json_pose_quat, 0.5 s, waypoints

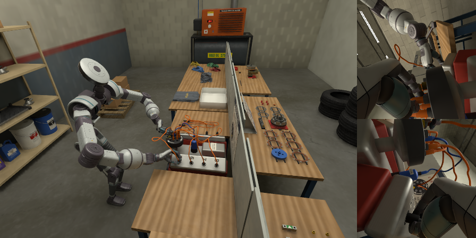R 797 -244 67, 84 -9 -53, 39 79 48, 10, tips 22 40 153, 26 73 154, 9 67 152. L 692 7 162, 95 -27 -17, 22 93 -29, 4, tips 14 -49 151, 35 -71 156, 8 -76 157. Base. Camera 1006 -1361 1148, -15 84 -52, 99 15 -4
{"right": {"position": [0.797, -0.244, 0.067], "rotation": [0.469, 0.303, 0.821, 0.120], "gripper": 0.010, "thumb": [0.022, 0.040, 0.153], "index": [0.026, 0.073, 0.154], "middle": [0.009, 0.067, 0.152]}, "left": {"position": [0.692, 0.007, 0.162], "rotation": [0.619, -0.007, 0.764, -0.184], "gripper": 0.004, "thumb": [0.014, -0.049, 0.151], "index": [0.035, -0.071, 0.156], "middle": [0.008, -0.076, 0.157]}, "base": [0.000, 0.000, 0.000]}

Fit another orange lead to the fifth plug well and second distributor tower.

{"right": {"position": [0.797, -0.245, 0.070], "rotation": [0.463, 0.299, 0.826, 0.119], "gripper": 0.000, "thumb": [0.029, 0.088, 0.128], "index": [0.029, 0.047, 0.143], "middle": [0.006, 0.048, 0.142]}, "left": {"position": [0.693, 0.009, 0.165], "rotation": [0.619, -0.006, 0.764, -0.179], "gripper": 0.000, "thumb": [0.028, -0.095, 0.126], "index": [0.028, -0.041, 0.142], "middle": [0.006, -0.046, 0.140]}, "base": [0.000, 0.000, 0.001]}
